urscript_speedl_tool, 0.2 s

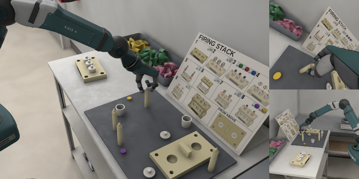R 50 590 814, 0 100 0, 97 0 22, 12, tips 15 28 125, 16 66 126, 6 43 74. Base. Camera 688, 0 59 81, 100 0 0

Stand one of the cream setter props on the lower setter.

speedl(in_tool([0.000, 0.001, 0.032, 0.00, 0.00, 0.00]), a=5)
rq_move(241)
set_thumb([0.000, 0.012, 0.000])
set_index([0.000, -0.016, 0.000])
set_middle([0.000, 0.000, 0.000])
set_base([0.000, 0.000, 0.00])
